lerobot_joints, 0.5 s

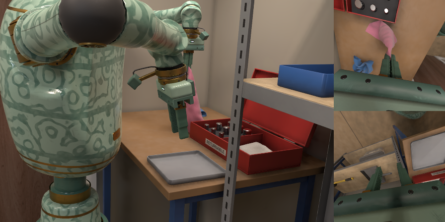R joints 113 50 -107 137 -120 87 -148, 358 -163 196, 18 10 -98, -50 87 0, 38. L joints 76 101 -57 128 -121 123 -69, 286 440 259, -1 0 -100, -82 -57 0, 2. Torso joints 371. Base. Camera 475 -964 449, -18 95 -25, 98 19 5
{"right_j1.pos": 112.9, "right_j2.pos": 50.2, "right_j3.pos": -106.8, "right_j4.pos": 137.3, "right_j5.pos": -120.3, "right_j6.pos": 87.3, "right_j7.pos": -148.1, "right_grip.pos": 34, "left_j1.pos": 76.5, "left_j2.pos": 101.1, "left_j3.pos": -57.2, "left_j4.pos": 128.3, "left_j5.pos": -121.1, "left_j6.pos": 123.3, "left_j7.pos": -69.2, "left_grip.pos": 2, "t1.pos": 370.7, "forward.pos": 0.0, "left.pos": 0.0, "turn_left.pos": 0.0}

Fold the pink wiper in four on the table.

{"right_j1.pos": 112.9, "right_j2.pos": 50.2, "right_j3.pos": -106.8, "right_j4.pos": 137.4, "right_j5.pos": -120.3, "right_j6.pos": 87.3, "right_j7.pos": -148.0, "right_grip.pos": 34, "left_j1.pos": 75.1, "left_j2.pos": 90.6, "left_j3.pos": -53.8, "left_j4.pos": 126.1, "left_j5.pos": -126.8, "left_j6.pos": 128.8, "left_j7.pos": -68.6, "left_grip.pos": 0, "t1.pos": 370.7, "forward.pos": -8.8, "left.pos": 8.6, "turn_left.pos": 3.4}
